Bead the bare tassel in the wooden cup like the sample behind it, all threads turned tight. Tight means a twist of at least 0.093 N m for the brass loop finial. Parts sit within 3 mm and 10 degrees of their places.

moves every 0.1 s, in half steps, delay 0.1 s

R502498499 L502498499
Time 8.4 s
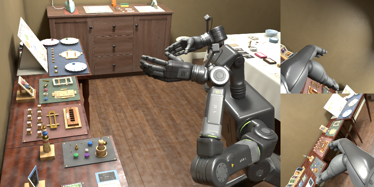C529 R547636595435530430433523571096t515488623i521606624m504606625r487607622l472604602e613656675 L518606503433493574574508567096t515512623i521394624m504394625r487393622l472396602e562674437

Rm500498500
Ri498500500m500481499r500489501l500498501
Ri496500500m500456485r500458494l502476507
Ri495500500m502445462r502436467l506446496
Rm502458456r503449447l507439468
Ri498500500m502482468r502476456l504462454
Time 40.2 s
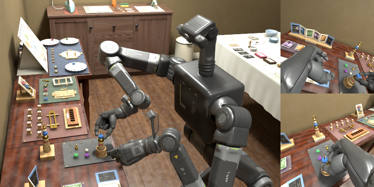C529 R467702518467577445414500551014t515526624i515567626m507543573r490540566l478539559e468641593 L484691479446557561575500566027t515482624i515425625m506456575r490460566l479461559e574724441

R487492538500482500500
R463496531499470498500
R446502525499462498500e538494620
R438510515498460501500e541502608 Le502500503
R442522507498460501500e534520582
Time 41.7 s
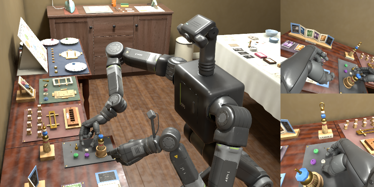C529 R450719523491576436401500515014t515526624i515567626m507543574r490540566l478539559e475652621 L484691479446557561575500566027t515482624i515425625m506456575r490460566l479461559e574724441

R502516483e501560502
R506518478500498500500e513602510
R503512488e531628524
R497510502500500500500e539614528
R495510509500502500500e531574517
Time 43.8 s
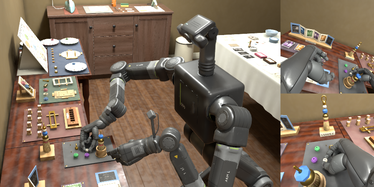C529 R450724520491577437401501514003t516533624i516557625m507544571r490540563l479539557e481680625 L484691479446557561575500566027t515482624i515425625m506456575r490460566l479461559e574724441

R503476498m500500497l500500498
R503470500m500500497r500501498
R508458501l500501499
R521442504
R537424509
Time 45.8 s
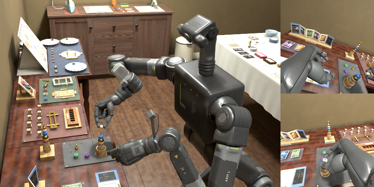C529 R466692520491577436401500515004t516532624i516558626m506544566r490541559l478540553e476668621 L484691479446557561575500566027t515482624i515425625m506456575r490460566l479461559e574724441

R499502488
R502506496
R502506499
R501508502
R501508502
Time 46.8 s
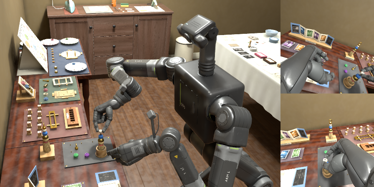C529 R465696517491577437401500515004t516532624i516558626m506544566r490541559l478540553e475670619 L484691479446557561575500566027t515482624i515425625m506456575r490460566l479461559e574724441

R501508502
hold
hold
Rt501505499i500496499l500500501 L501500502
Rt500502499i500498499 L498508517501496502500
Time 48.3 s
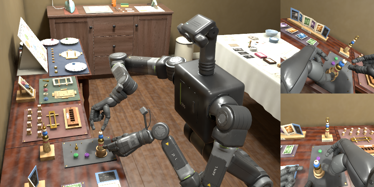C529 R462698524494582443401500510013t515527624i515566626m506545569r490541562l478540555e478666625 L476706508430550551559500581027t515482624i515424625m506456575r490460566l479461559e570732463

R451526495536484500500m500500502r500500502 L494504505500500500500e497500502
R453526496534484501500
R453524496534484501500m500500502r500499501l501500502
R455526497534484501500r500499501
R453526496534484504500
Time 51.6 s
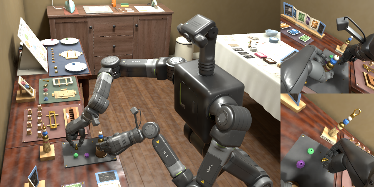C529 R438722523500600500402500482001t515534624i516557626m507544574r490540566l479539560e470665606 L467711515430550551559500581017t515475624i516430625m506456575r490460566l479461559e565732468

Rt500504500 Li499504500
Rt500504500 Lt500496500i500504500
Rt500505500i500499500 Lt500496500i500504500
Rt500501500i500499500 Lt499500500i500501500
Rt501506498i501494498m500500499r500500499l500500499 Lt500493498i501508498m500500498r500500499
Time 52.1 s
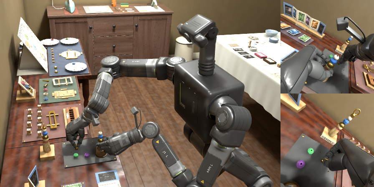C529 R438722523500600500402500482000t515539625i517552626m507544574r490540566l479539560e470665606 L467711515430550551559500581011t515471625i515435626m506456575r490460566l479461559e565732468

Rt501510496i502490496m500500497r500500497l500500497 Lt501485495i502516495m500500497r500500497l500500498
R503496500t501506498i501494498 Lt502479493i503520493m500500497
R503488500m500500497r500500497 Lm500500497r500500497l501500497
R502480499m500500497r500500497l501501498 Lt502479493i503521492m500500497r500500497
R503474498500496500500t500505498m500500497l501501498 Lm500500497l501499497
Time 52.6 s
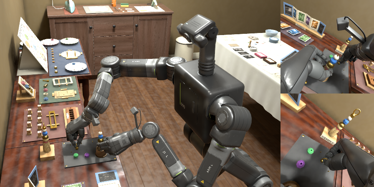C529 R438722523500600500402500482000t515542624i517550625m507544572r490540564l479539557e470665607 L467711515430550551559500581008t515469624i516436625m506456572r490460563l479461557e565732468

R503472498500492500500t501506498i501494498m500500497r500500497l501501498 Lm500500497r500500497
R509466498500484500500m500500497r500500497l500500498 Lm500500497l500500498
R515458496500474500500m500500497l500500498 Lm500500497r500499497l500500498
R525454496500466500500t501507498m500500497r500501498l500500498
R535452493500462500500i500493498l500501498 Lm500500497l500499498
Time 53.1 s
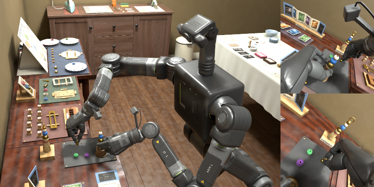C529 R439714523500600500404500472000t515541624i517550625m507544567r490540559l479540554e470661609 L467711515430550551559500581008t515469624i515437625m506456567r491460559l479461553e565732468

R542450492500460500500m500501498r500501498
R545448493500458500500t501508497i501492497r500501498 Lt503479493m500499498r499499499l500499499
R545448493500458500500t502510497l500501499
R544448491500460500500m500500499r499501499
R545448490500460500500t502510497r499501499 Lm500500499r500499499l500499499
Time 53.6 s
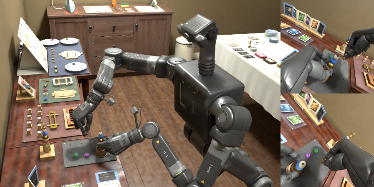C529 R448702521500600500419500441000t514540624i517548625m507545564r490542557l478541551e472656615 L467711515430550551559500581009t515469624i515437625m506455563r490459557l479459551e565732468

R545450490500460500500i501495498
R544452491500460500500
R541458491499464498500
R537472489499474498500
R534484486500484500500
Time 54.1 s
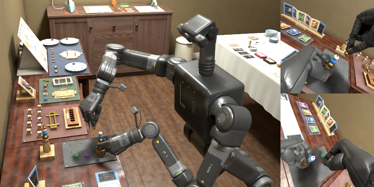C529 R459690519500600500444500417000t514540625i517548624m507545563r490542556l478542551e473651618 L467711515430550551559500581009t515469624i515437625m506455562r490458556l478458551e565732468

R524494489
hold
hold
Rt504511496
hold
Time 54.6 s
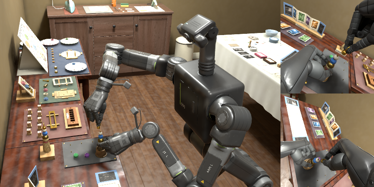C529 R463689518500600500450500414000t514540625i517548624m507545563r490542556l478542551e473651617 L467711515430550551559500581009t515469624i515437625m506455562r490458556l478458551e565732468

R505500496
R509502493t503507498i500499500
R514504489m500500502r500500502l501499501
R516504488l501499502
R513504490m500499503r500499502
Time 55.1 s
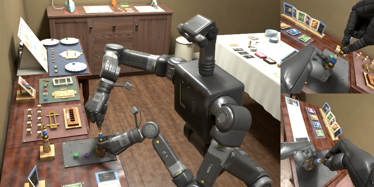C529 R464690516500600500450500414000t515540624i517550625m507545564r490542557l478541551e472651616 L467711515430550551559500581009t515469624i515437625m506455562r490458556l478458551e565732468

R506504495t501506498i501495498l500499502
R503504498r500500501e500494500
R502504499
R502502499i500498499
R503502500t502508498
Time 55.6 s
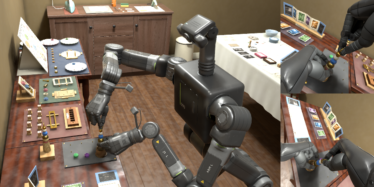C529 R465691515500600500450500414000t515539624i518547624m507544566r490542559l478540554e472650615 L467711515430550551559500581009t515469624i515437625m506455562r490458556l478458551e565732468

R503502500500504500500
R502500499500508500500
R503500498500514500500
R503500498500520500500i500498499
R503500498500520500500t502510497i500497499r500500499l501501499
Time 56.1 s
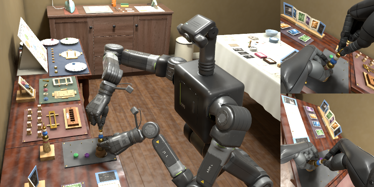C529 R465691515500600500444500417000t514539625i517548624m507544566r490542559l478540554e472651614 L467711515430550551559500581009t515470624i515437625m506455562r490458556l478458551e565732468

R503500498500516500500t503511497i501496499m500501498r500501498
R502500499500524500500t504512496i501495498l500501498
R502500499500540500500t504512496i501493497m500501498r500501498
R502500499501558502500t504512496i501491497m500500498
R503500498501572502500l500500499
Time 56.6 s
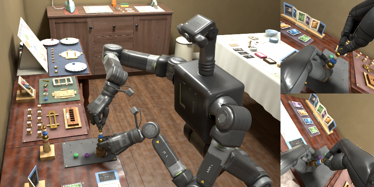C529 R465692515500600500428500430000t514541624i517549625m507545564r490543557l478541552e471650611 L467711515430550551559500581008t515469624i515437625m506455562r490458556l478458551e565732468

R503500498500580500500m500500499r500500499
R500500497500582500500
R502500499503582500500e493472414
R503500498503582500500e500446419
R503500498503582500500e508430423
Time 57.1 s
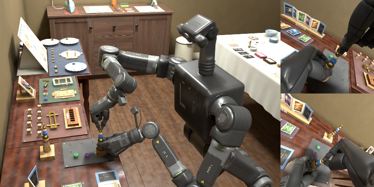C529 R465692515500600500401500488000t513541624i517549625m507545563r490543556l478541551e468646594 L467711515430550551559500581008t515469624i515436625m506455562r490458556l478458551e565732468

R502500499500582500500e516426426
R502500499500582500500t506512496e520430428
R501500502500582500500e527434431 Le498500497
R503500500502584499500e531438433
R502500499502584499500e535442434
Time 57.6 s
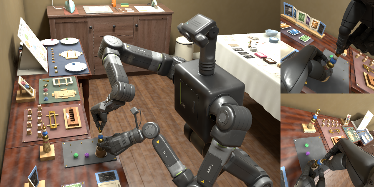C529 R465691515500600500416500554000t513542624i517549625m507545563r490543556l478541551e471629576 L467711515430550551559500581008t515469624i515436625m506455562r490458556l478458551e565731468

R502500499500582500500e528464442
R502500499500582500500e520484454
R503500500500582500500e516492459
R500500500500582500500
R502500499500582500500
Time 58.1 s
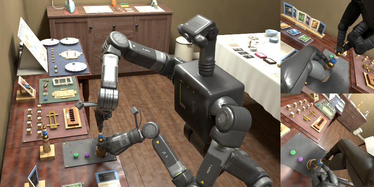C529 R465691515500600500479500598000t514542624i517549625m507545563r490543556l478541551e478620563 L467711515430550551559499581008t516469624i515436625m506455562r490458556l478458551e565732467

R502500499499580498500e496518488
R502500499499580498500
R501500502498582501500
R501500502500576500500
R500500500500564500500
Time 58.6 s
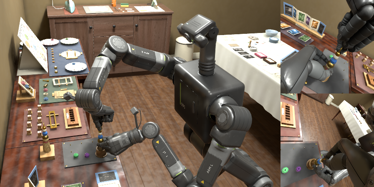C529 R465691515500600500546500589000t514542624i517549625m507545563r490543556l478541551e477624561 L467711515430550551559499581008t516469624i515436625m506455562r490458556l478458551e565731467

R502500499499546498500
hold
Rt507511496
R500500500498500501500
hold
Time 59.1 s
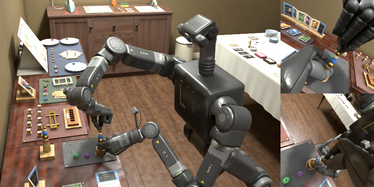C529 R466691515501600501567499574000t515542624i517549625m507545563r490543556l478541551e475626563 L467711515430550551559500581008t516469624i515436625m506455562r490458556l478458551e565731467

Ri502491497
Rt504505499i501500500m500499504
Rt502486503i498521504m499498522r500500501
Rt500471504i502543503m498515550r500499502l501500501
Rt498458501i502547500m499547555r500499505l501498505
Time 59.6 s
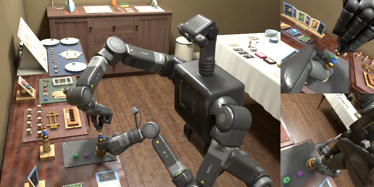C529 R465691515500600500568500574000t516540625i518552626m507542569r490543556l478541551e475626563 L467711515430550551559500581008t516469624i515436625m506455562r490458556l478458551e565731467

Rt499465498i505533497m500556538r500498508l500499505
R503498500t500474495i505518496l500499504
Rt500484496i504509497m501520501r500500503
Rm501513500r500500502l500500502
hold
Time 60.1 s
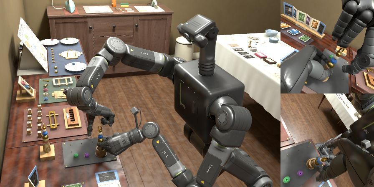C529 R465692515500600500567500574095t515491624i523602626m506599625r490541564l478540557e475626563 L467711515430550551559500581008t516469624i515436625m506455562r490458556l478458551e565731467

hold
Rm500501500l501500501
Rl501499502 Lt501480493r500499500
Rl501500501
Rl500499501
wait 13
R503498500500484500500t500510502i501498500m500495500
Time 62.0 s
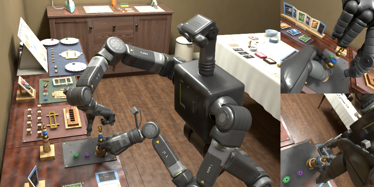C529 R465692515500600500567500574096t515488623i523601626m506606625r490540566l478539560e475626563 L467711515430550551559499581008t516469624i515436625m506455562r490457556l478458551e565731467

R503498500500466500500t500516502i501492500m500489500
R503496500500446500500t500516501i500492499m500488500e512484486
R503496500500428500500t500511500m500488500
R503498500500408500500t500509500i500494499m500488500
R503498500500394500500t500512500i500489500m500488500
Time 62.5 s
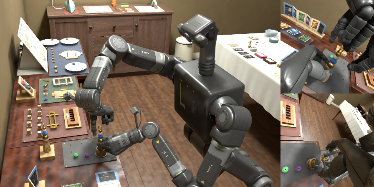C529 R465692515500600500531500595071t515506625i523592625m506592625r490540566l478539560e477624561 L467711515430550551559499581008t515469624i515436625m506455562r490457556l478458551e565731467

R503496500500390500500t500513500i500488500m500488500
R504496502500386500500t500510500i500488500m500488500e507468528
R504498502500388500500t500509500i500488500m500488500
R503498500500388500500t500508500i500488500m500489500
R504498499500388500500t500502499i500498499m500498499
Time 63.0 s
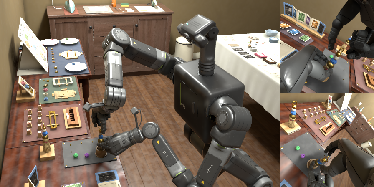C529 R466692515501600500440500580036t515522625i524573626m506573625r490540566l478539560e478617566 L467711515430550551559499581008t515469624i515436625m506455562r490457556l478458551e565732467

R503496500498386501500i500498500m500499500e495484581
R503496500498386501500t500500499i500499500m500499500
R503496500500386500500t500506499i500496500m500496500r500500499l501500499
R506498501500388500500t500500501i500499500m500498500r500500501l501500500e493516607
R503498500500388500500t500499501i500499500
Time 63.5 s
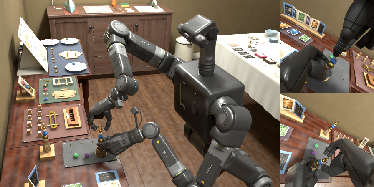C529 R466691514500600500400500495027t515526624i524568625m506568625r490540565l479539559e477615586 L467711515430550551559500581008t515469624i515436625m506455562r490457556l478458551e565732467

R503498500500390500500t500503500i500497500m500498500r500500499l500501500
R503498500500392500500t500501500i500499500m500499500r499500500e504538596 L503500500
R503498500497406500500t500506499i500498500m500497500r500500499l500500499
R499496498497422500500t500499500i500501500m500501500r500500501l500500501
R499498498497452500500
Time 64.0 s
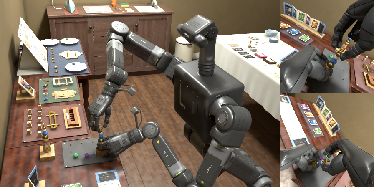C529 R467691515500600500442500419023t515528624i524566625m506566625r490540566l479539559e477623610 L467711515430550551559500581008t515469624i515436625m506455562r490457556l478458551e565732467

R499498498
hold
hold
Rt500504500i500496500m500495500
R502498499503502500500
R502498499503504500500t500504500i500495500
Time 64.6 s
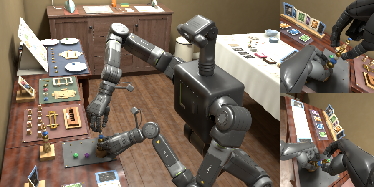C529 R467691515500600499454499411025t515527624i524567625m506567625r490540566l479539560e477626614 L467711515430550551559500581008t515469624i515436625m506455562r490457556l478458551e565732468

R502498499500508500500t500504500i500495500m500495500
R502498499500514500500i500495500m500495500
R502498499500524500500t500503500i500495500m500495500e501484489
R502498499500538500500t500503500i500495500m500495500
R500498497500554500500t500504500i500495500m500495500
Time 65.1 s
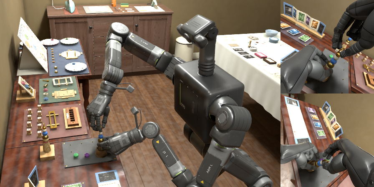C529 R466691515500600500445500416011t515533624i524559625m506558625r490540566l479539560e477624612 L467711515430550551559500581008t515469624i515436625m506455562r490457556l478458551e565732468

R500500497500572500500t500504500i500495500m500495500
R499498496501588502500t500502500i500495500m500495500e496466424
R498498497501594502500t501504499i500499499m500498499r500500499l500500499
R498498497501596502500t501508497i499498498m500497497r500500497l500500497
R496498498500598500500t501513496i499497498m499496497l501500497e506476401
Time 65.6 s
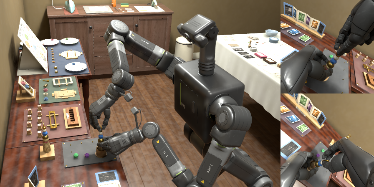C529 R466691514500600500407500465002t515535624i524552625m506553626r490540566l479539560e476617597 L467711515430550551559500581008t515469624i515436625m506455562r490457556l478458551e565732467

R497498500502598499500t501511496r500500497
R498496501502598499500i499496499m499496498r500500497l501501498
R498498501500598500500i499494498m500496499l501500498
R498498501501598502500t501503499i499496498m500498499r500500497l500500498
R500496503500598500500i499497499r500500497l500500498e507510438
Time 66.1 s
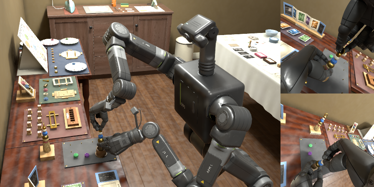C529 R465691514500600500411500546000t515540623i523551624m506551624r490540562l479540556e478615576 L467711515430550551559500581008t515469624i515436625m506455562r490457556l478458551e565732468

R501496504500596500500t502505499m500498499l500500498
R499496506500596500500r500501497l500501498
R499498506500596500500t502505499m500498500l500501498
R501498504500596500500m500498499l500501498
R502498506500596500500t502507498i499496499m500497499r499501498
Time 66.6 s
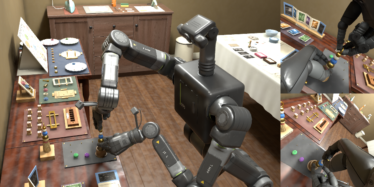C529 R464691515500600500474500597000t515539623i523551624m506552624r490541558l479541553e478620563 L467711515430550551559500581008t515469624i515436625m506455562r490457556l478458551e565732468

R502498506500596500500t502505498i499497499m500498499l500501499e494518492
R504498505500596500500t502506498i499496499m500497499r500501499
R505498503500596500500r500502499
R505498506500596500500
R504498505500598500500
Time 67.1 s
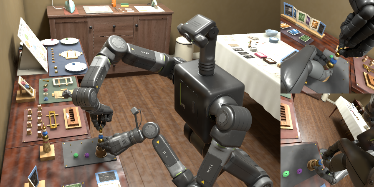C529 R464691516500600500547500588000t515539623i523550625m506552625r490542556l478542551e476625563 L467711515430550551559500581008t515469624i515436625m506455562r490457556l478458551e565731467

R505498503500596500500
R506498501498596501500e490492556
R506498501498594501500
R506498501500594500500
R506498501500596500500
